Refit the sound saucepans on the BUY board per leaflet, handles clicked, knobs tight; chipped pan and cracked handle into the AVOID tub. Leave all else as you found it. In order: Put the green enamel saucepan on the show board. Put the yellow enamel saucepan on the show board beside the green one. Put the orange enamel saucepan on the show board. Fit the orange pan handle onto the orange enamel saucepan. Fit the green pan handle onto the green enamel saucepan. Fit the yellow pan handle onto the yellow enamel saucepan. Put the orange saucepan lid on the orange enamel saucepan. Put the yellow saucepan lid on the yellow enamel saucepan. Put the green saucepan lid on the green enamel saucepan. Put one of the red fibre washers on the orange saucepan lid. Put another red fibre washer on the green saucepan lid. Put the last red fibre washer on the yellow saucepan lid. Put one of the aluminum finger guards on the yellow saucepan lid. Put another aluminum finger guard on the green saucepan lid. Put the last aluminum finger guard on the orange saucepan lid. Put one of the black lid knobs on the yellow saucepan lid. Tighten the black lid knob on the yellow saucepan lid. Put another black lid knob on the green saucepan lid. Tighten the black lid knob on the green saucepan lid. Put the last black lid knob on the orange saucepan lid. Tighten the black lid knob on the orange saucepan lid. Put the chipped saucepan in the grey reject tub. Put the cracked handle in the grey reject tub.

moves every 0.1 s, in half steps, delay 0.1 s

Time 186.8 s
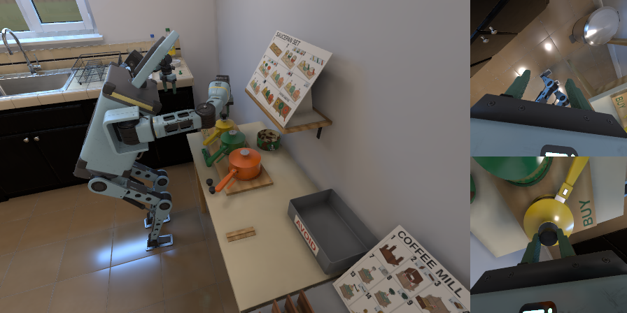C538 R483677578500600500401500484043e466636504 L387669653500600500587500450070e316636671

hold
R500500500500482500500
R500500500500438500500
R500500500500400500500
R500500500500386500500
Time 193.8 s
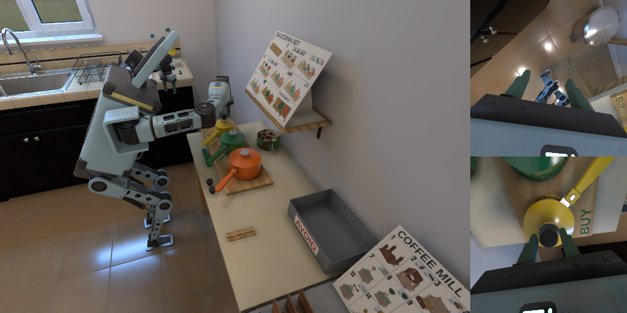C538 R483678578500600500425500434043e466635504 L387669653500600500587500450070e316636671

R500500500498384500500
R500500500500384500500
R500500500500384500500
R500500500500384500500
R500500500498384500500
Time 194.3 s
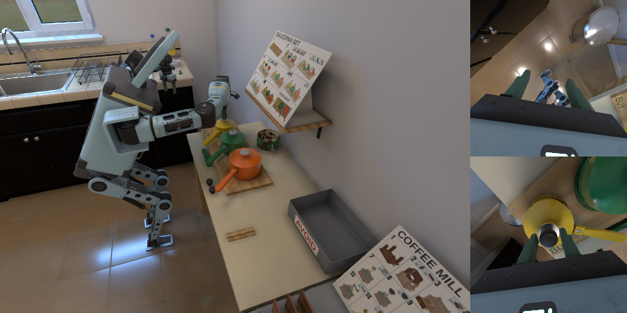C538 R483678578501600500514500401043e466635503 L387669653500600500587500450070e316636671

R500500500498386500500
R500500500500386502500
R500500500500384502500
R500500500500384500500
R500498500500384500500
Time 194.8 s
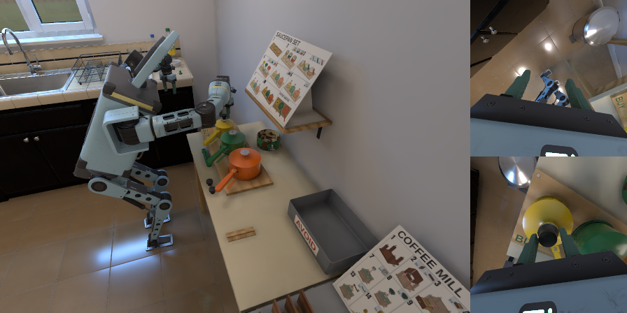C538 R483678578500600500598500478043e466635504 L387669653500600500587500450070e316636671

R500498500500386500500
R500500500500388500482
R500500500500424500500
R500500500500470500500
hold
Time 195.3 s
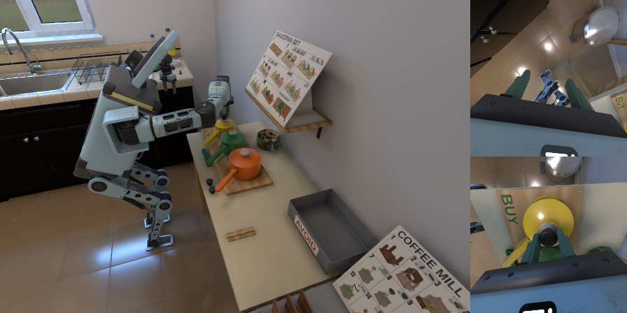C538 R483678578500600500585500553032e466634503 L387669653500600500587500450070e316636671

R500500500500504500500
R500504500500538500500
R500508500500582500490
R500510500500608500500
R500512500500616500500
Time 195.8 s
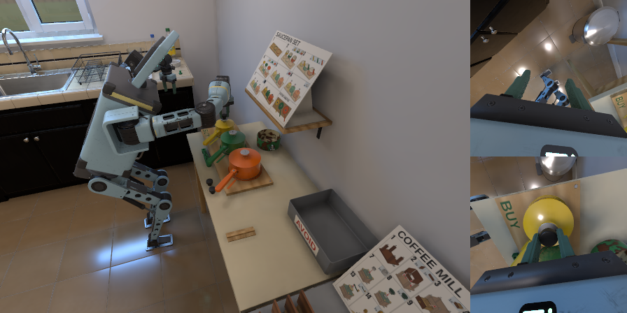C538 R483678578500600500600500505032e466634504 L387669653500600500587500450070e316636671

R500512500500618500500
R502514500500618500500
R502514500500618500500
R502516500500618500500
R502516500500604498500
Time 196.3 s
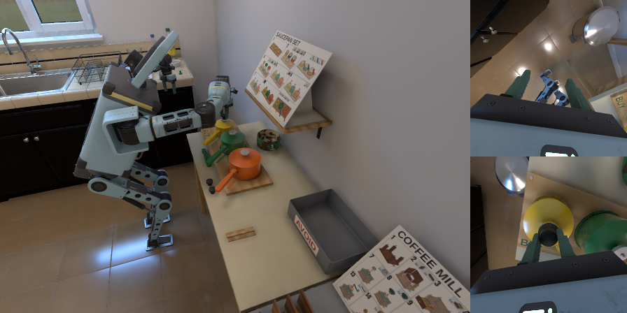C538 R483678578500600500558500418032e466635504 L387669653500600500587500450070e316636671

R502516500500588498500
R502518498500578500500
R502518498500574500500
R502518498500574500500
R502518498500576500500
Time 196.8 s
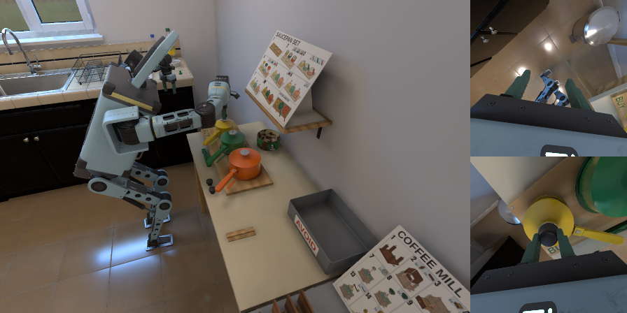C538 R483678578501600500476500403032e466635504 L387669653500600500587500450070e316636671

R502518498500576500500
R502518498500576500500
R502518500502576500500
R502518500502576500500
R500518500500554500500
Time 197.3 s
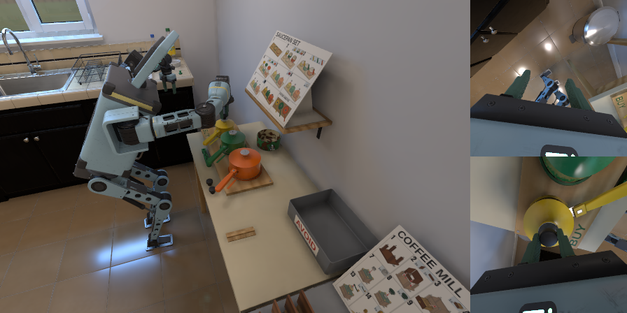C538 R483678578500600500424500435032e466636504 L387669653500600500587500450070e316636671

R500518500500524500500
hold
hold
R502514500
R502510500500504500514
hold
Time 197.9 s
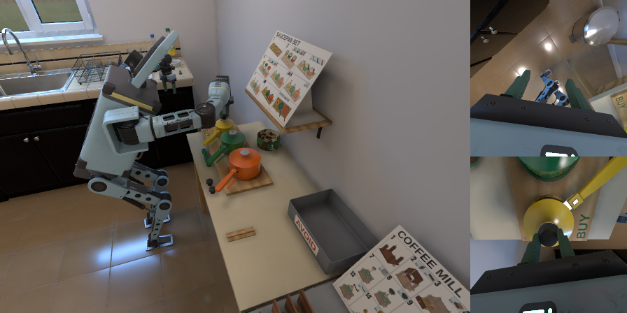C538 R483678578500600500414500449040e466636504 L387669653500600500587500450070e316636671

hold
R500500500
R500494500
R500474500
R498456494500494500500
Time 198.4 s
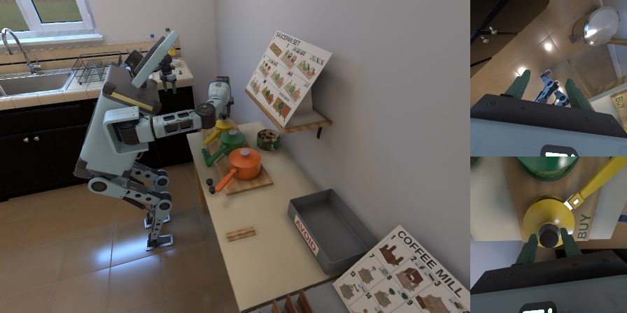C538 R483677578500600500413500450046e466635504 L387669653500600500587500450070e316636671

R495464460500470500500
R492486420500446500505e525482411
R489506394500430502500e525490385
R485516386500422502500e519510380
R483524383498420502500
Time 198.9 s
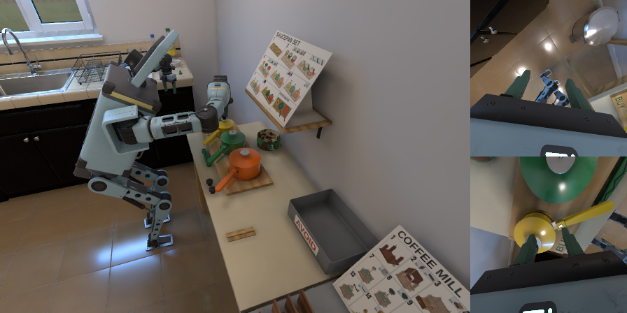C538 R480674554501600500456501410051e471633481 L387669653500600500587500450070e315636671

R483522381498420502500
R485520382500418502500
R485522382500418502500
R485522382498420502500
R485522382498420502500
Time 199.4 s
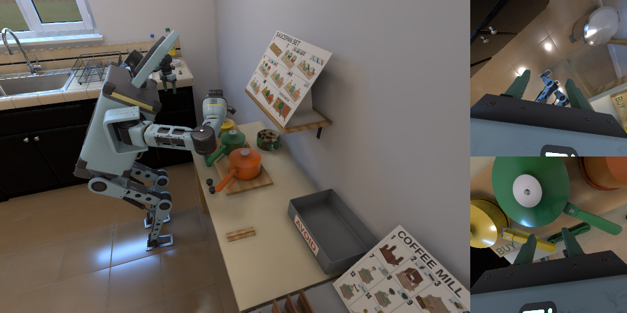C538 R476680521500600500531500405051e467639449 L387669653500600500587500450070e315636671

R485522382500420502500
R485522382500420502500
R485522384498422500500
R485524384498424500500
R485528388500424502500
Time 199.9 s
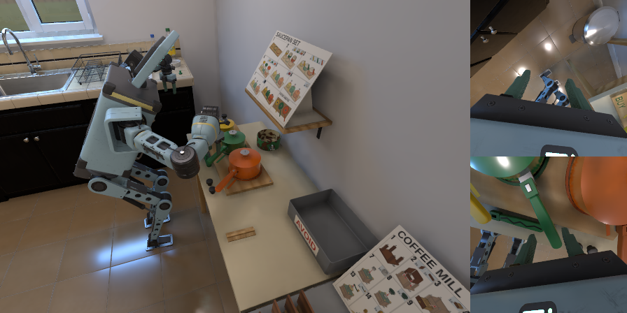C538 R472686492500600500583500445051e450642419 L387669653500600500587500450070e315636671

R487532392500422502500
R487538398500422500500
R489542410500428500500
R492540436498448500500
R495534464498470500500
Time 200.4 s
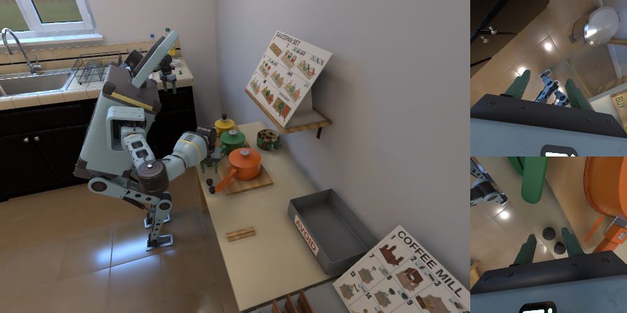C538 R469696467500600500600500507051e428640401 L387669653500600500587500450070e315636671

R498522486500486500500
R500508496500496500500
hold
hold
hold
R500516500500498500494
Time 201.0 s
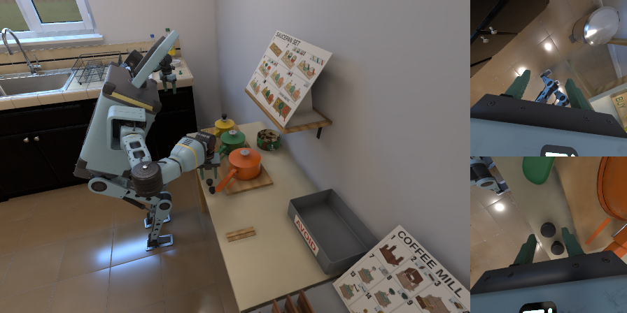C538 R469699465500600500599500513051e426640401 L387669653500600500587500450070e316636671

R498530500
R498534500
R500530500
R500518500
hold
